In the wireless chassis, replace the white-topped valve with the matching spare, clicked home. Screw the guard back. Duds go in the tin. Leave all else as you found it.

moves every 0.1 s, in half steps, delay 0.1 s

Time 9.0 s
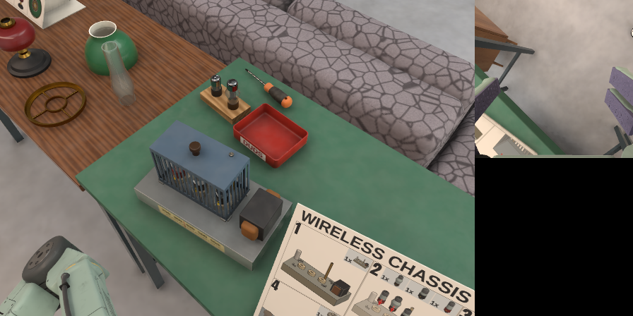C554 R479675244525592469404528505120e415675315

hold
R500494500
R500482500e500482500
R500468500e500468500
R500466500e498464500
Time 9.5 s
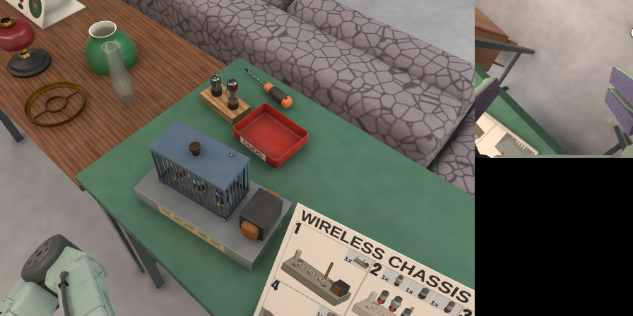C554 R479671244525592469404528505120e415672315

R500476500e500476500
R500490500
hold
hold
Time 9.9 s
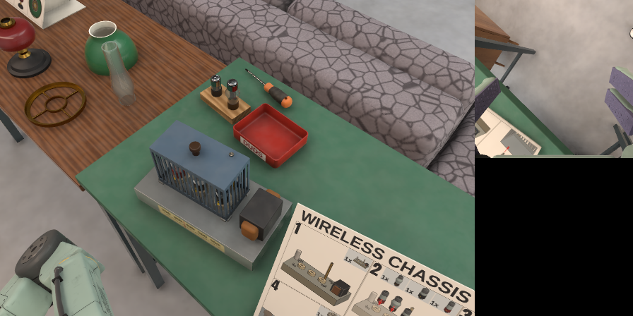C554 R479668244525592469404528505120e415669315

hold
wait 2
R501498504498502502500e489494506
R502496514491504507500e471482514
R505490529480508509500e452474520
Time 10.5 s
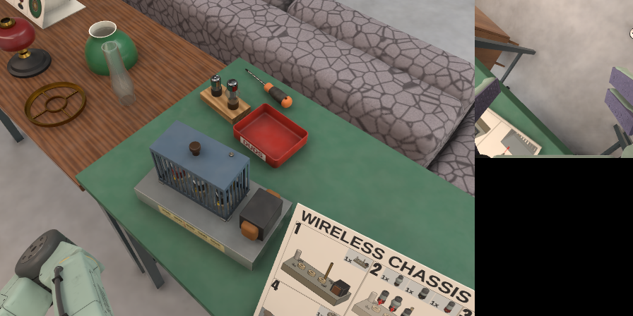C554 R479668244524591467404527506120e413667316

R511482546470508507500e431460527
R518468566461502504500e413448526
R526452589454494496500e397442524
R534440615450482486500e388440516
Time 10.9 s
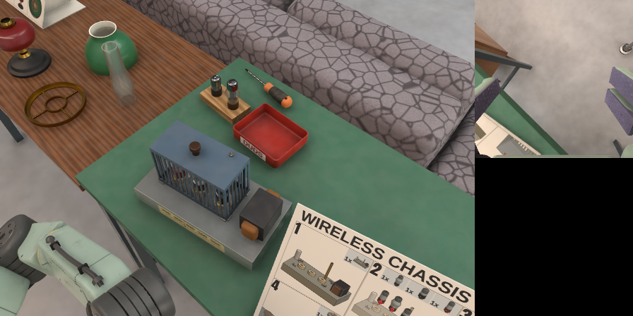C554 R482663255519583447403524503120e397657320

R539432644451472476500e383438507
R534428666461462467500e391444498
R524426676469458465500e402446490
R511434668479458466500e417456486
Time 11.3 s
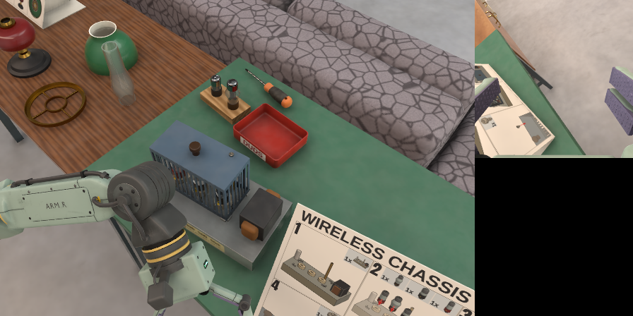C554 R489649286545557431411538474120e375645320

R500450636488464474500e439468488
R496470586495476483500e459482491
R498486538499488492500
hold
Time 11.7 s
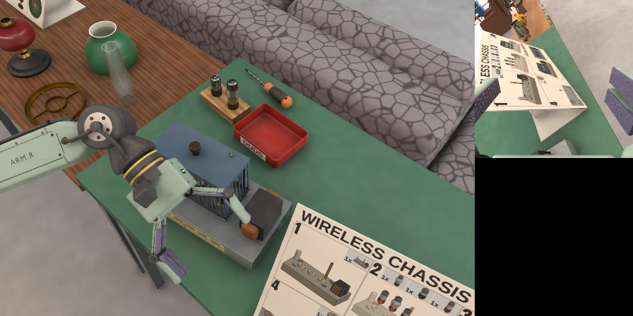C554 R489639311567542439427549453120e366640319

hold
hold
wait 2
B501501500
R500500500 B507503500
